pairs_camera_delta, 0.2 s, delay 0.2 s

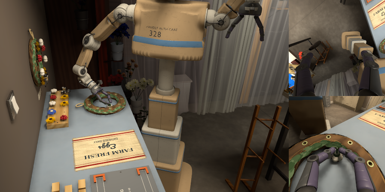R -237 40 1693, 72 68 -10, -48 40 -78, 7, tips 0 -12 146, 0 12 147. L 452 -268 1140, -3 89 46, -97 -14 21, 126, tips 0 75 146, 0 -74 147. Base. Camera 1719, 3 -89 -46

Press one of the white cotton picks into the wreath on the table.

R: position x=-1 y=-28 z=-16 rotation rx=+4.1 ry=-3.9 rz=+6.8 grip=-7 thumb thumb_x=+0 thumb_y=+12 thumb_z=-5 index index_x=+0 index_y=-18 index_z=-7 | L: position x=+0 y=+0 z=+0 | base forward=+0 left=+0 turn_left=+0.0
